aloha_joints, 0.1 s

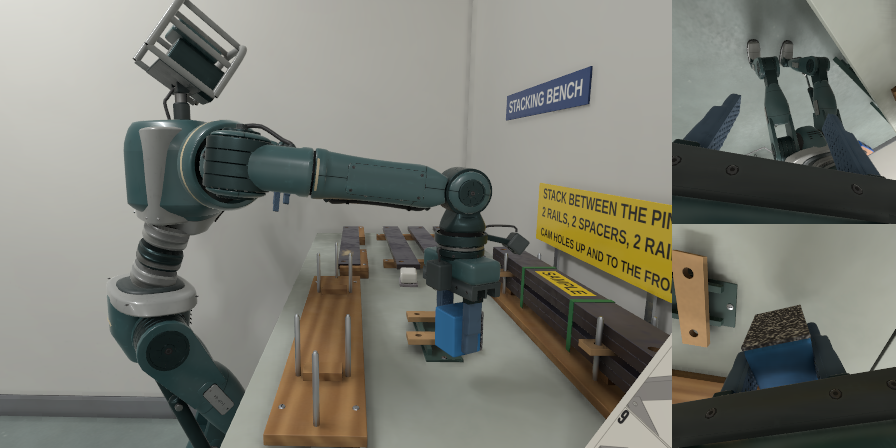R joints 83 113 -92 83 -86 82 -17, 199 -686 73, 1 1 -100, -22 -98 -1, 44. L joints 115 57 -119 90 -51 89 -161, 431 283 153, -30 -34 -89, -6 -93 37, 86. Torso joints 392. Base. Camera -279 -1074 335, 56 81 -16, 82 -57 -1
[2.001, 0.990, -2.079, 1.565, -0.882, 1.549, -2.803, 0.78, 1.457, 1.969, -1.601, 1.455, -1.503, 1.438, -0.300, 0.40, 0.392, 0.000, 0.000, 0.000]

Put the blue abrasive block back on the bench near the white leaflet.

[2.004, 0.990, -2.078, 1.564, -0.881, 1.553, -2.801, 0.78, 1.484, 1.889, -1.655, 1.185, -1.472, 1.421, -0.534, 0.31, 0.391, 0.000, 0.000, 0.000]
